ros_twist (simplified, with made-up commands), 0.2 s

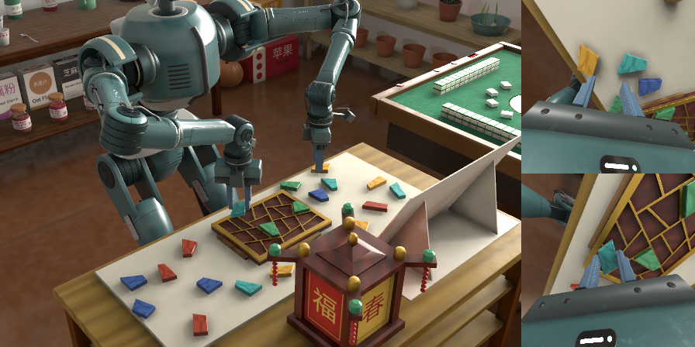R 364 -97 72, 0 0 -100, 80 60 0, 30. L 379 201 65, 0 -1 -100, 71 -71 0, 45. Base. Camera 1298 -1035 991, -57 62 -53, 74 67 -1

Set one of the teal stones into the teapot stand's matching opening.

right_twist: {linear: {x: 0.035, y: 0.183, z: -0.022}, angular: {x: 0.00, y: 0.00, z: 0.96}}
right_gripper: {position: 0.025}
left_twist: {linear: {x: -0.057, y: 0.132, z: -0.022}, angular: {x: 0.02, y: -0.03, z: -0.23}}
left_gripper: {position: 0.045}
cmd_vel: {linear: {x: 0.000, y: 0.000}, angular: {z: 0.00}}
